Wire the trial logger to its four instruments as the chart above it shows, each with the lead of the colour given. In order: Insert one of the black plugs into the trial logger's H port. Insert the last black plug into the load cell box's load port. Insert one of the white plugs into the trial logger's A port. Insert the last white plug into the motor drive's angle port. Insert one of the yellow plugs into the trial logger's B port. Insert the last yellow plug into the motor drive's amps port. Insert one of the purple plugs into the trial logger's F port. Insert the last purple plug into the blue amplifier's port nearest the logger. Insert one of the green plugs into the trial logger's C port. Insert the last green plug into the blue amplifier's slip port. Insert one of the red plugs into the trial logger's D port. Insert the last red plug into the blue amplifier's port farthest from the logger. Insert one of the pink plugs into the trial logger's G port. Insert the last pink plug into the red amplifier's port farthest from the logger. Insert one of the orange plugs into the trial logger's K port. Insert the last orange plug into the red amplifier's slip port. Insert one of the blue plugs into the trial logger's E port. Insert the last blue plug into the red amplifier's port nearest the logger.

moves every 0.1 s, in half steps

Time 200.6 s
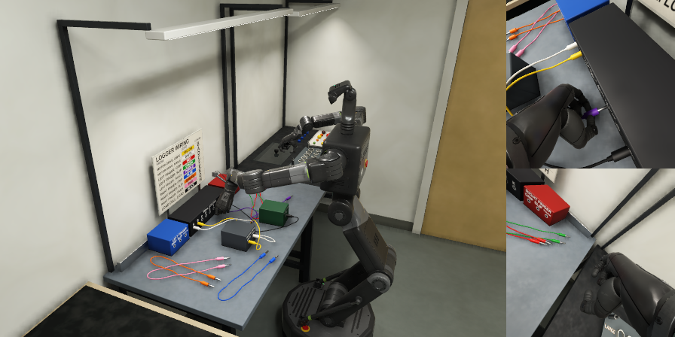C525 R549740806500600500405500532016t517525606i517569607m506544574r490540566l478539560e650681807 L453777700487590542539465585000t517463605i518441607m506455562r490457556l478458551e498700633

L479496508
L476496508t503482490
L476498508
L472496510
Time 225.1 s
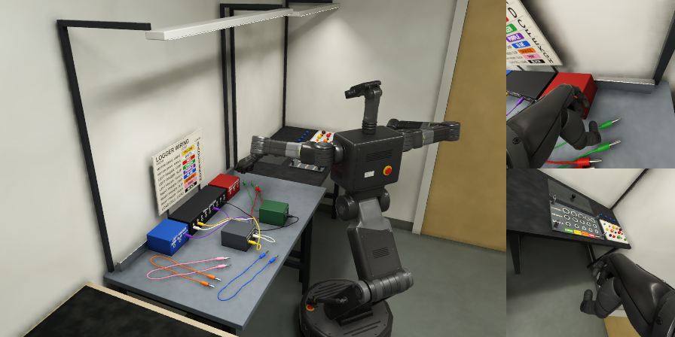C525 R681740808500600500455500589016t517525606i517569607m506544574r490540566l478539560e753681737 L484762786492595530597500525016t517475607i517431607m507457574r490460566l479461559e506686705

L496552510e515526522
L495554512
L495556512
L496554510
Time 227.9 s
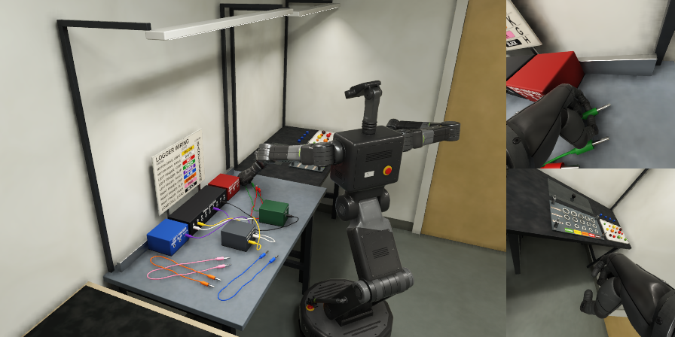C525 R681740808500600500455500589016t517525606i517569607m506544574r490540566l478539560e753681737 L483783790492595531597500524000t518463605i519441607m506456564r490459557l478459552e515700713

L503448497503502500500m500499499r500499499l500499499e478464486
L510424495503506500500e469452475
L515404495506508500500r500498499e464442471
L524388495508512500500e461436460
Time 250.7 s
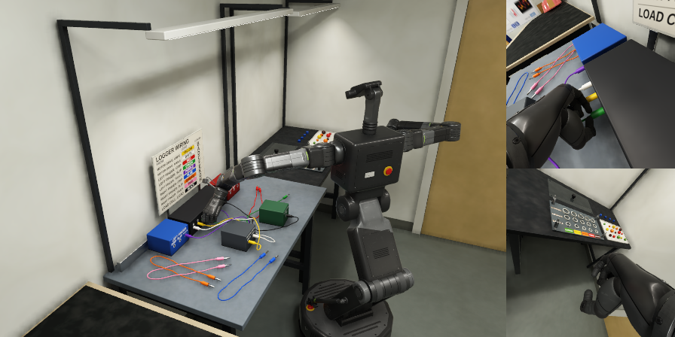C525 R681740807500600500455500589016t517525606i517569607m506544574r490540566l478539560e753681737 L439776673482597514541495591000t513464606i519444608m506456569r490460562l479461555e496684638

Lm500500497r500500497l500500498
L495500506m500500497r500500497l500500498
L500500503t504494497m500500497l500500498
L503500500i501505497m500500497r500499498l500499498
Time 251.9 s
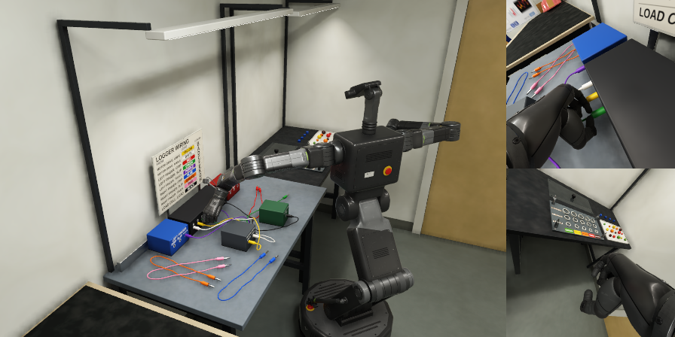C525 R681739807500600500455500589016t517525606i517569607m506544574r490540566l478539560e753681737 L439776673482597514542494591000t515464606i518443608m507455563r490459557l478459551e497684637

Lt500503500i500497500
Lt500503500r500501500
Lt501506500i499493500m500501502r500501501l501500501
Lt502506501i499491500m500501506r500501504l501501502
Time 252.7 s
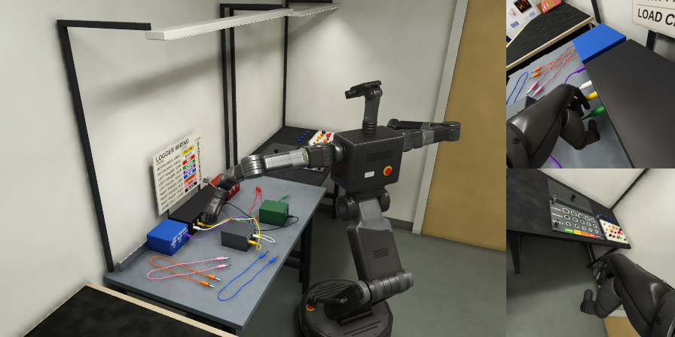C525 R681740808500600500455500589016t517525606i517569607m506544574r490540566l478539560e753681737 L440776674482597514542494591012t517472607i518434606m507456571r490460562l479461557e497684637

L501484496r500500504l500500502
L505470494i499498502
L510454495t500504500i500499501
L514440494i500501500
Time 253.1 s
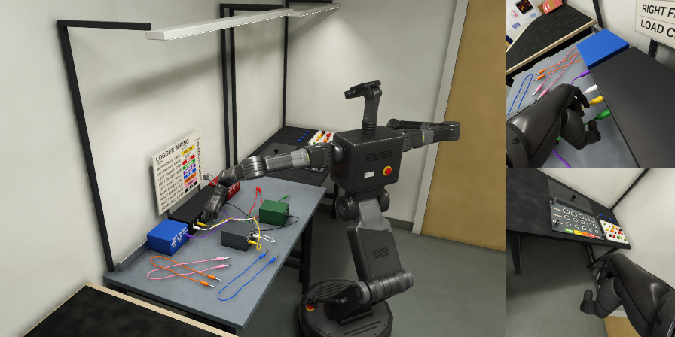C525 R680739807500600500455500589016t517525606i517569607m506544574r490540566l478539560e753681737 L440771672482597514542494591015t517473607i517429608m507456574r490460566l478461559e498682633

L515432495
L515438495
L512448495
L510462498
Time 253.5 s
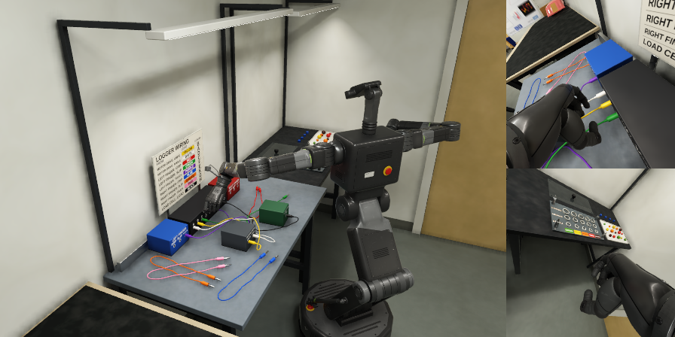C525 R681739807500600500455500589016t517525606i517569607m506544574r490540566l478539560e753681737 L443758671482597515542494591017t517476607i517430608m507456574r490460566l478461559e501680626

L506474500
L503486503
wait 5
L500500503
hold
hold
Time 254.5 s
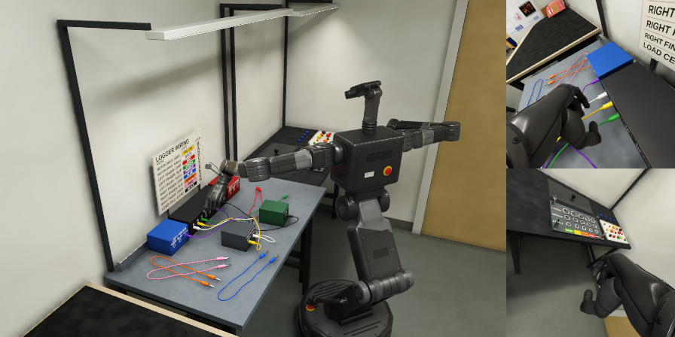C525 R681739807500600500455500589016t517525606i517569607m506544574r490540566l478539560e753681737 L444755671482597515542494591017t517476607i517430608m507456574r490460566l478461559e502680624

hold
B501502505
B502508518
B504516535
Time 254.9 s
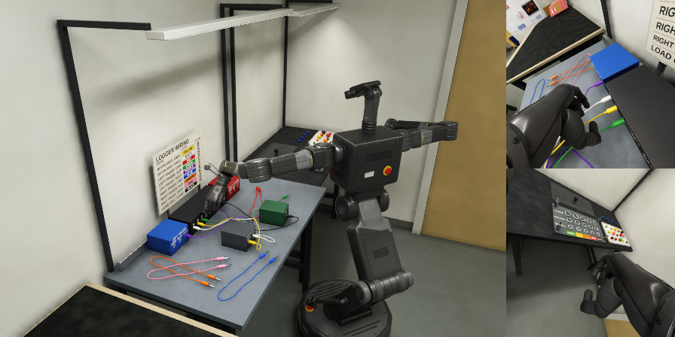C525 R675740809499600500452499588016t517525606i517569607m506544574r490540566l478539560e750681740 L443754664481597514538495592017t517476607i517431608m507456574r490460566l478461559e502680621

B505522550
L490506499501500499500 B506525558
B506526559
B506523552
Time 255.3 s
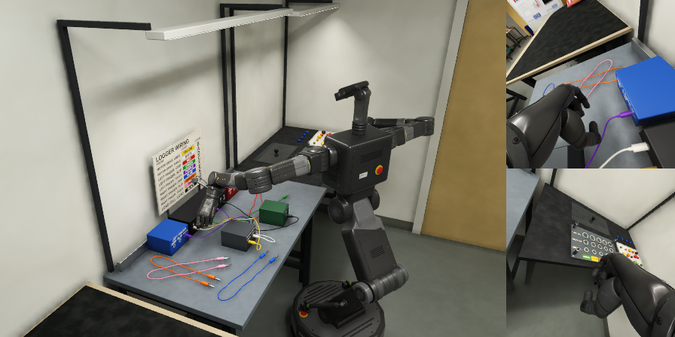C525 R640739813500600500438500578016t517525606i517569607m506544574r490540566l478539560e728681757 L436755631480597511522494597017t517476607i517431608m507456574r490460566l478461559e502680600

B504517540
B502509522
hold
hold
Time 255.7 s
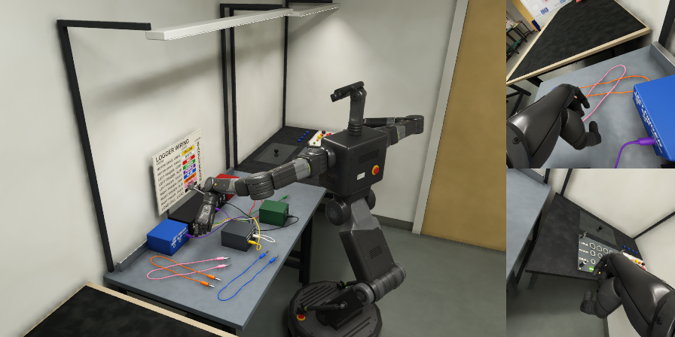C525 R629739813500600500434500575016t517525606i517569607m506544574r490540566l478539560e717681764 L436755619479597510517494598017t517476607i517431608m507456574r490460566l478461559e504680589

L503496503
hold
hold
hold
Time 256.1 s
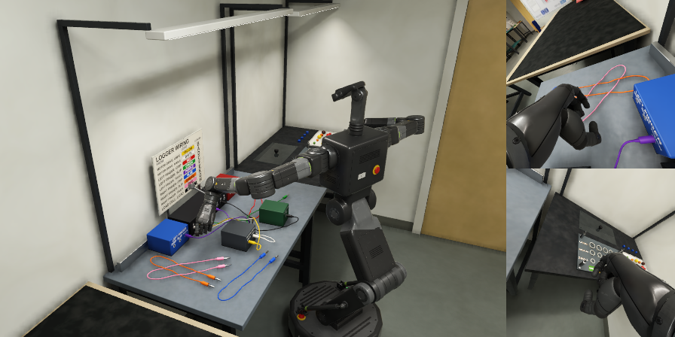C525 R629739813500600500434500575016t517525606i517569607m506544574r490540566l478539560e717681764 L436755620479597510517494598017t517476607i517431608m507456574r490460566l478461559e504680590

hold
hold
L502498504
L508498515500506500500
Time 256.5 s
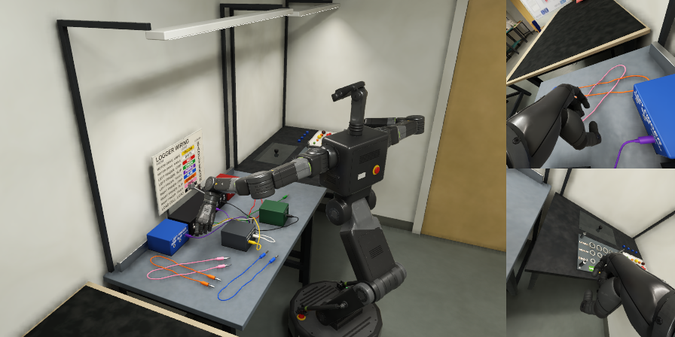C525 R629739813500600500434500575016t517525606i517569607m506544574r490540566l478539560e717681764 L436755620479597510517494598017t517476607i517431608m507456574r490460566l478461559e504680590

L517500529501512499500
L530500551504522498500
L541502572506530500500
L552502595507540498500
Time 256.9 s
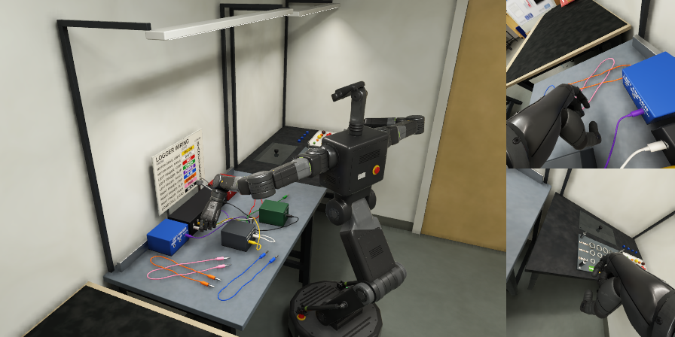C525 R629739813500600500434500575016t517525606i517569607m506544574r490540566l478539560e717681764 L443756631482597516533491594017t517476607i517431608m507456574r490460566l478461559e505680589

L561504609507546495500
L565504613507548495500
L565504613507550495500
L568504610504554496500
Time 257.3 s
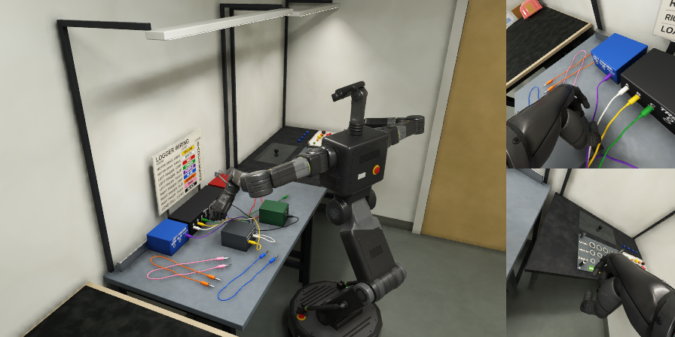C525 R629740813500600500434500575016t517525606i517569607m506544574r490540566l478539560e717681764 L455756652490597524559486579017t517476607i517431608m507456574r490460566l478461559e502680592

L571504610503556497500
L575504608503558497500
L576504606501558496500
L575504605500560497500
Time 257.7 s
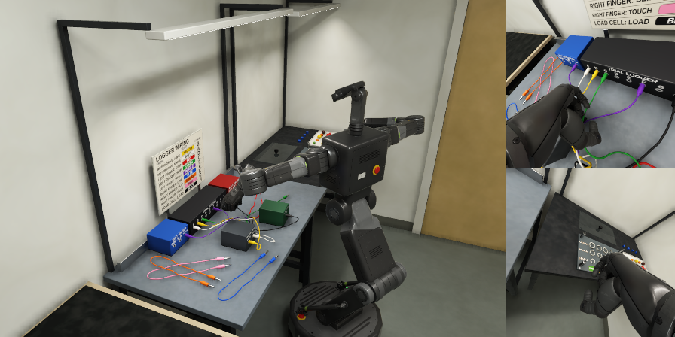C525 R629740813500600500434500575016t517525606i517569607m506544574r490540566l478539560e717681764 L471757674503596527586484549017t517476607i517431608m507456574r490460566l478461559e497682599

L575504605501560499500
L578504605501560499500e465510566
L578504605500560500500
L576504606500560500500
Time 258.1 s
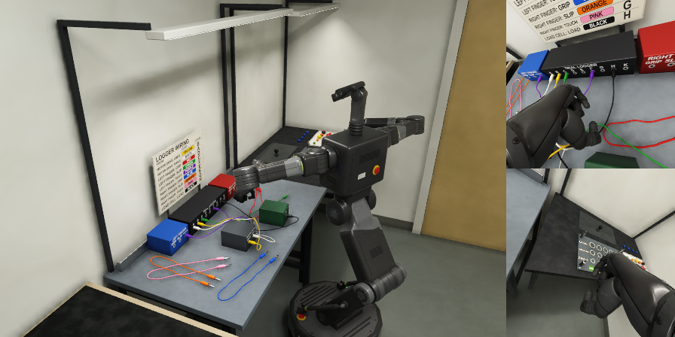C525 R629740813500600500434500575016t517525606i517569607m506544574r490540566l478539560e717681764 L489758698515596522599484504017t517476607i517431608m507456574r490460566l478461559e490685613

L579508604500558500500
L582514598501552501500
L585518590504546504500e482522594
L592526586509540505500e490528601
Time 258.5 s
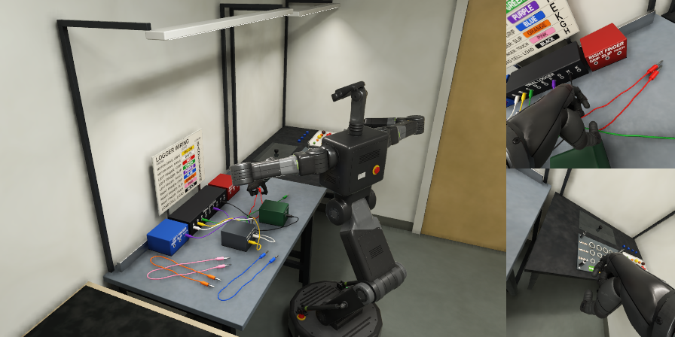C525 R629740813500600500434500575016t517525606i517569607m506544574r490540566l478539560e717681764 L506762717520597517594486469017t517476607i517431608m507456574r490460566l478461559e485689632

L595530580512534508500e497534602
L599536576515530508500
L599536573515528508500
L590534565513526506500e522548590
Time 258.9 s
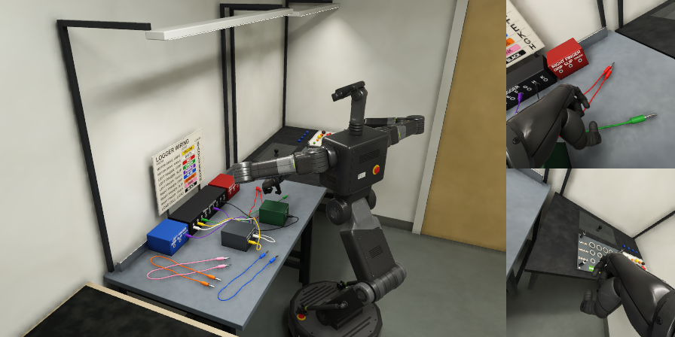C525 R629740813500600500434500575016t517525606i517569607m506544574r490540566l478539560e717681764 L526769733519596521585495448017t517476607i517431608m507456574r490460566l478461559e486698653

L577528555512524505500e522538574
L554520538510516504500e518528551
L535512524506510503500
L516506509
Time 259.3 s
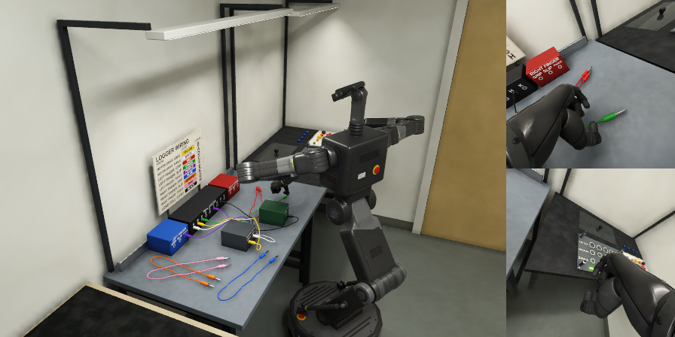C525 R629740813500600500434500575016t517525606i517569607m506544574r490540566l478539560e717681764 L537773741518595524579500439017t517476607i517431608m507456574r490460566l478461559e490704665

hold
L499498499501500499500
hold
hold
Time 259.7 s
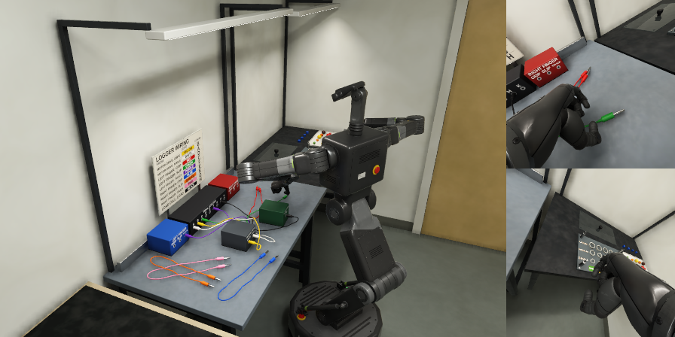C525 R629740813500600500434500575016t517525606i517569607m506544574r490540566l478539560e717681764 L537773741519595524579500439017t517476607i517431608m507456574r490460566l478461559e490705665

L500504503500502500500
L506512508
L512522516500504500500
L517528520500506500500
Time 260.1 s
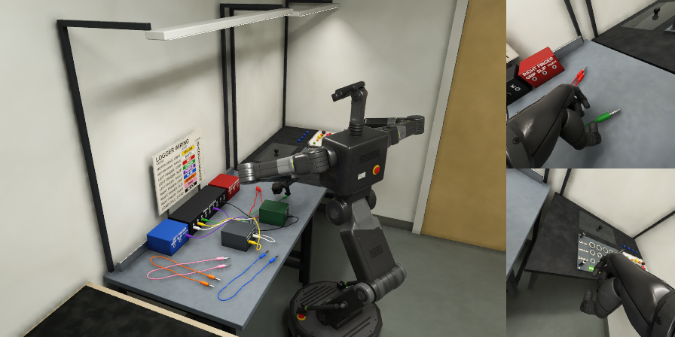C525 R630740813500600500434500575016t517525606i517569607m506544574r490540566l478539560e717681764 L539776744519595524578500437017t517476607i517431608m507456574r490460566l478461559e491706667

L517532520501506501500
L512534516503504500500
L508532510501502499500e511514512
L503528503t500497500i500503500
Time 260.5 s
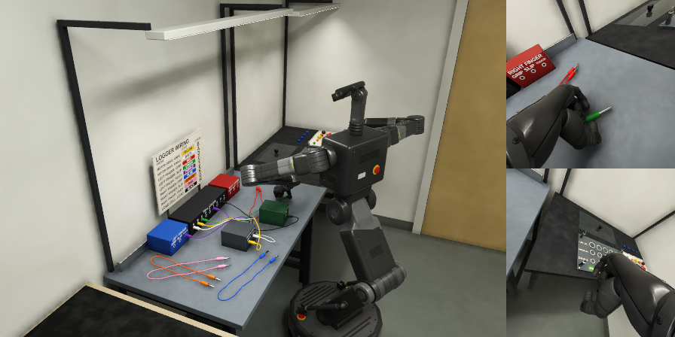C525 R629740813500600500434500575016t517525606i517569607m506544574r490540566l478539560e717681764 L541783747520595524576500435017t517476607i517431608m507456574r490460566l478461559e494711671

L500518500t500497499i501503499
L499512499t500491497i501508497m500500498r500500498l501499499
L499504499t500500499i500501500m500500501r500500501l501500501
Lt501496498i501506498m500500499r500500499l500500499
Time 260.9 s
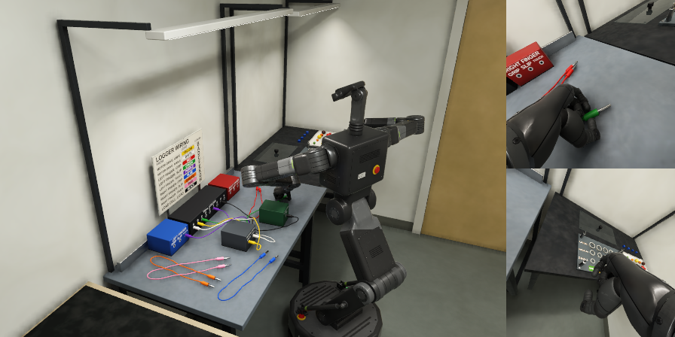C525 R629740813500600500434500575016t517525606i517569607m506544574r490540566l478539560e717681764 L541786747520595524576500435009t517470605i518436607m507456573r490460565l479461559e495712671

Lt500503502i499498502m500500502r500500501l500500501
Lt500499500i500503499m499500500
Lt501492498i502509497m500500498r500500498l500500499
Lt500497501i500504501m500500501r500500501l500500501
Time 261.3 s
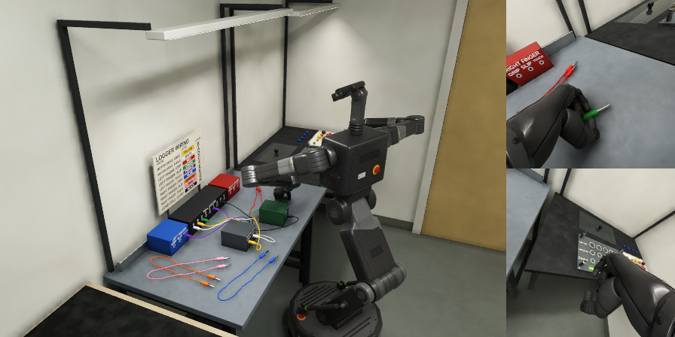C525 R629740813500600500434500575016t517525606i517569607m506544574r490540566l478539560e717681764 L541786747520595524576500435006t518469605i518439606m506457573r490460565l479461559e495712671

Lt500497501i500503502m500500501r500500501
Lt500497499i500503499m500500501r500500501l501500500
Lt501487493i502512492m500500497r500500497l501500497
Lt502480487i504519486
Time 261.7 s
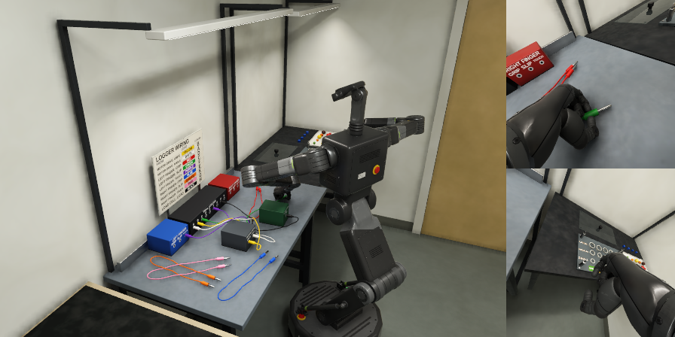C525 R629740813500600500434500575016t517525606i517569607m506544574r490540566l478539560e717681764 L541786747520595524576500435001t518465605i518442606m506457572r490460564l479461558e495712671

Lm500500497r500500497
Lt503479488i505520487m500500497r500500497l501500498
Lm500500497l501499498
Li505521486m500500497r500500497l501500498
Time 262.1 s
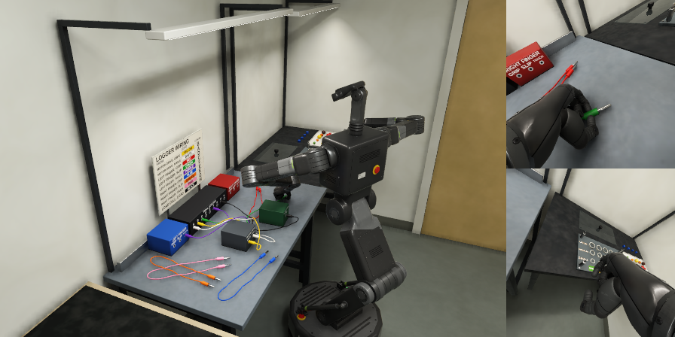C525 R629740813500600500434500575016t517525606i517569607m506544574r490540566l478539560e717681764 L541785747520595524576500435000t518464605i518442607m506457568r490460561l479460555e495712671

Lt503479487m500500497r500500497l500500498
hold
Li505521485m500500497r500499497l500500498
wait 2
L498500496m500499498r499499499l500499499
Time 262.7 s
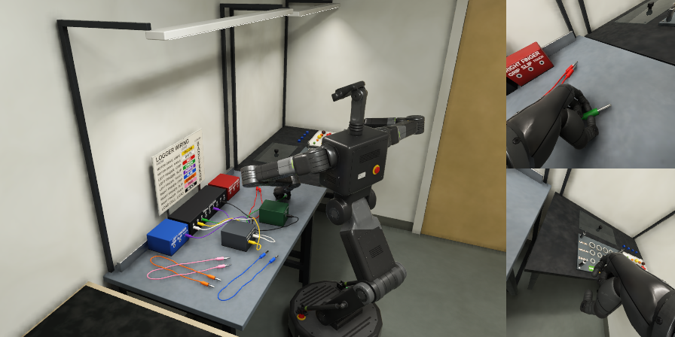C525 R629740813500600500434500575016t517525606i517569607m506544574r490540566l478539560e717681764 L541785747520595524576500435000t518464605i518442607m507457564r490459557l479461552e495712671

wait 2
Lm500499500r500498499l500499499
hold
L500500497
L498496496
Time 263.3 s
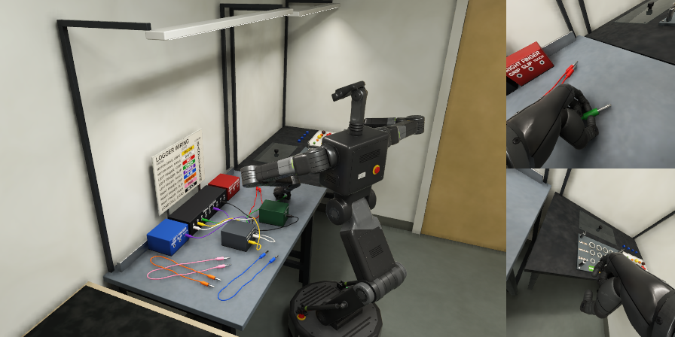C525 R629740813500600500434500575016t517525606i517569607m506544574r490540566l478539560e717681764 L541785747520595524576500435001t518464605i518442607m507455563r490457556l478459551e494712671

L497486494
L492474490499498499500
L484462482497494494500
L471454469494488489500e476464467
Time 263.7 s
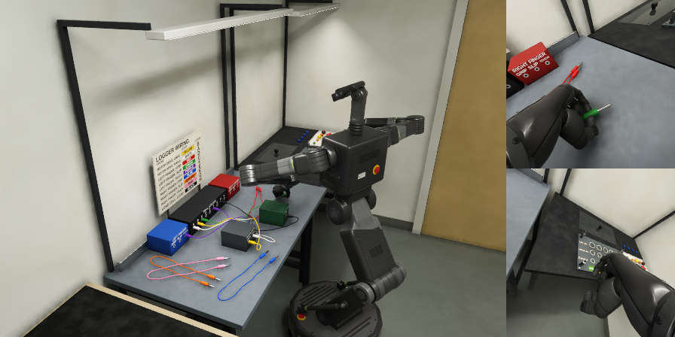C525 R629740813500600500434500575016t517525606i517569607m506544574r490540566l478539560e717681764 L539780744522595523578497438001t518464605i518442607m507455563r490457556l478459551e493710668

L459450455491482486500e471456452
L450452445488480484500e470454438
L444456436488478481500e472454424
L441458434489476479500e476452413
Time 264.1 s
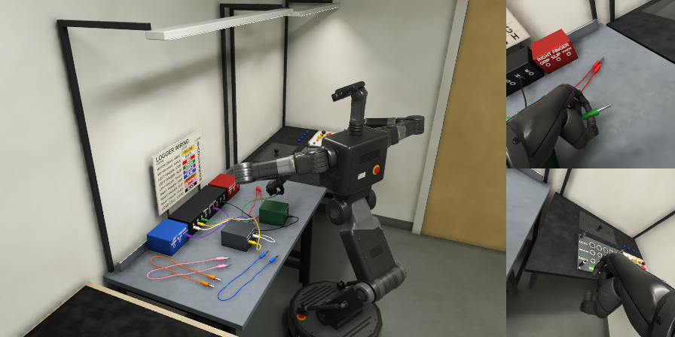C525 R629740813500600500434500575016t517525606i517569607m506544574r490540566l478539560e717681764 L529771732530593519585483451001t518464605i518442607m507455563r490457556l478459551e487700656

L441458434490474478500
L441458434490474478500
L441458434490476478500
L443458435492476476500
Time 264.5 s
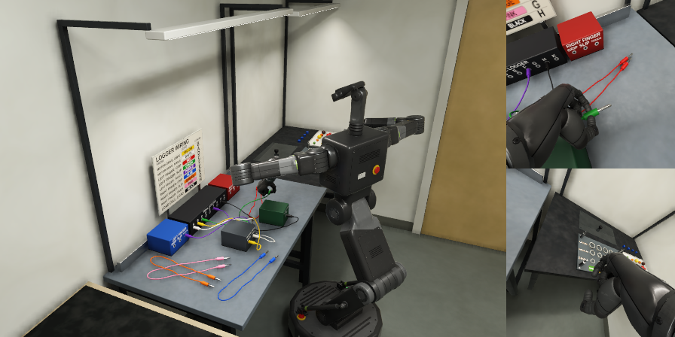C525 R629740813500600500434500575016t517525606i517569607m506544574r490540566l478539560e717681764 L519763720539590520589469466001t518464605i518442607m507455563r490457556l478459551e484692636

L443458435492476476500
L443458435495476476500
L443458435495476476500t502480487i505521483
L441460434496474478500
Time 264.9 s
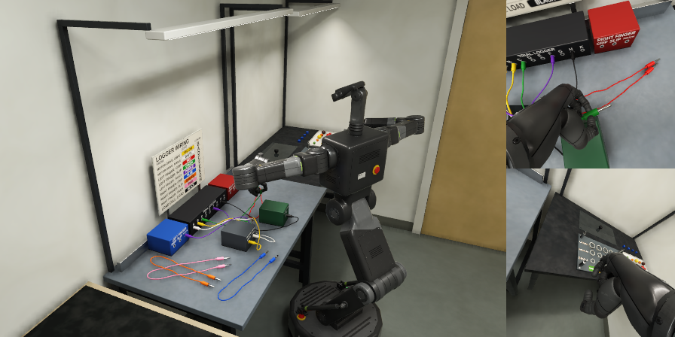C525 R629740813500600500434500575016t517525606i517569607m506544574r490540566l478539560e717681764 L507753705551582525586451485001t518464605i519442607m507455563r490457556l478459551e488685616

L443460435497476476500
L443464432499478477500
L443468432499480480500
L444476428498484487500
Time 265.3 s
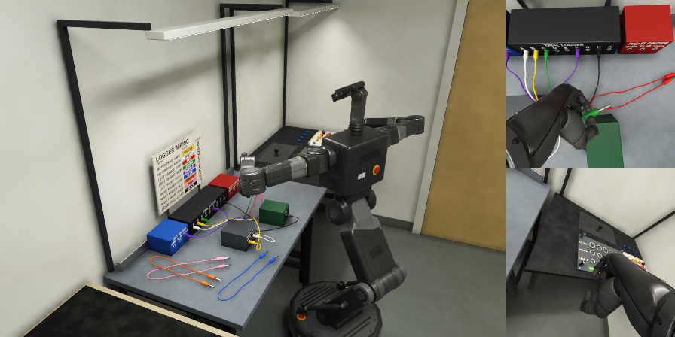C525 R629740813500600500434500575016t517525606i517569607m506544574r490540566l478539560e717681764 L496746692558574533579439498001t518464605i519442607m507455563r490457556l478459551e496681600

L445484426500490492500
L445492424500494494500
L445496424e540498453
L445500424499498501500e537502458
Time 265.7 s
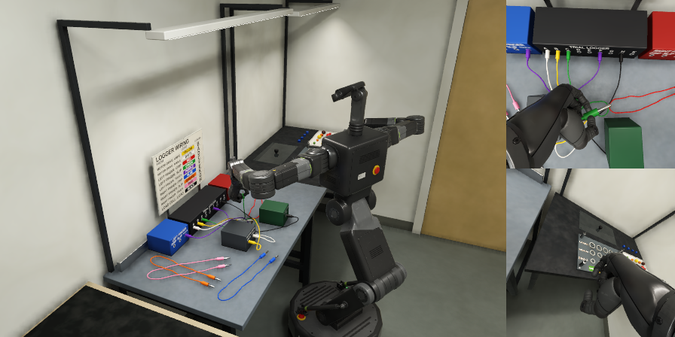C525 R629740813500600500434500575016t517525606i517569607m506544574r490540566l478539560e717681764 L485745676559572535577436501001t518464605i519442607m507455563r490457556l478459551e505679588

L446500422e536502463
L446500422500498500500e532496470
L446500422500498500500e528498474
L444500422e524500479
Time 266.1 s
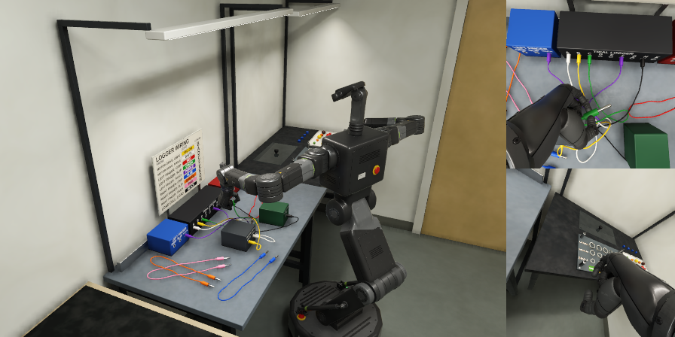C525 R629739813500600500434500575016t517525606i517569607m506544574r490540566l478539560e717681764 L474745660558573536577437502001t518464605i519442607m507455563r490457556l478459551e512679582

L445498424499498501500e520502483
L448500423
L446500422500498500500
L445504426500492503500
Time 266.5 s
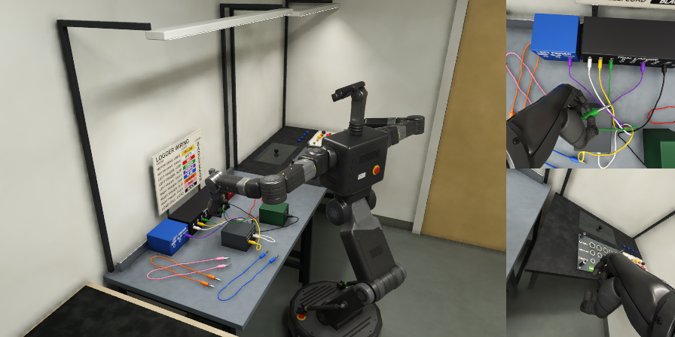C525 R629739813500600500434500575016t517525606i517569607m506544574r490540566l478539560e717681764 L463745643558573538577437503001t518464605i519442607m507455563r490457556l478459551e515679579

L448514435497484506500
L452524446498472509500
L452534457495460512500
L456544465494450516500t502480488e510502492
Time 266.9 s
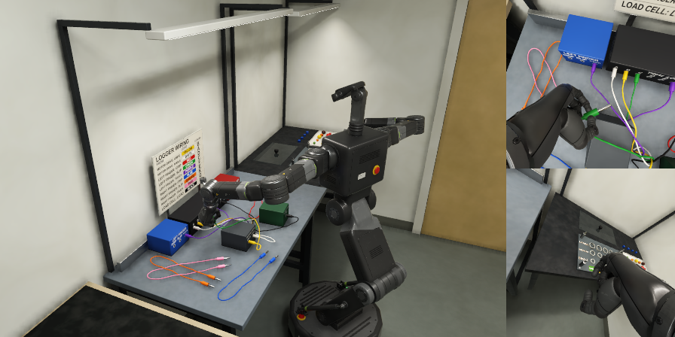C525 R629739813500600500434500575016t517525606i517569607m506544574r490540566l478539560e717681764 L453749634547576546579441518001t518464605i519442607m507455563r490457556l478459551e517679578

L456552471491442516500
L458554475490440518500
L458556478487438518500
L458556478485438516500
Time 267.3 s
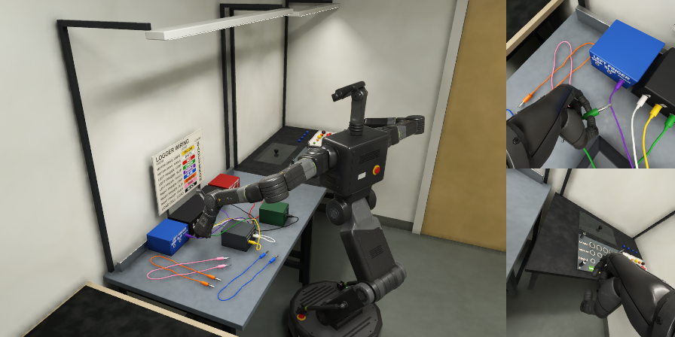C525 R629739813500600500434500575016t517525606i517569607m506544574r490540566l478539560e717681764 L442763627512584553567454558001t518464605i519442607m507455563r490457556l478459551e516678579

L458554481485440514500
L457550485486446509500
L457548491488454508500
L460540496490466505500
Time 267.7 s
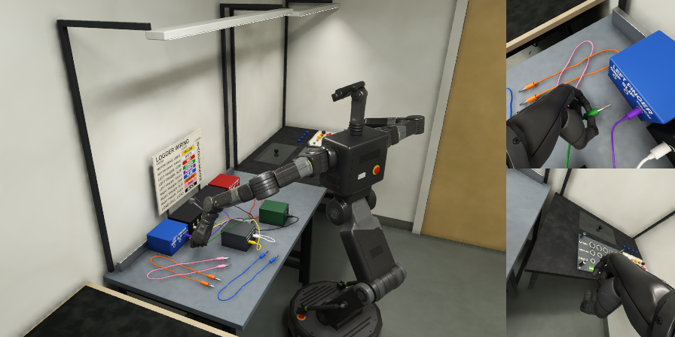C525 R629739813500600500434500575016t517525606i517569607m506544574r490540566l478539560e717681764 L433773624489588545545464582001t518464605i519442607m507455563r490457556l478459551e507679586

L465530503493480502500
L472520507497490500500
L482512508
L490506505
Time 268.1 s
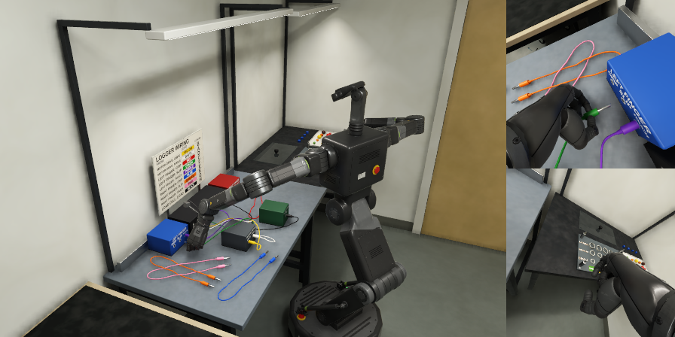C525 R629739813500600500434500575016t517525606i517569607m506544574r490540566l478539560e717681764 L428777625486589543540465585001t518464605i519442607m507455563r490457556l478459551e501681593

hold
hold
hold
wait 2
L499498504
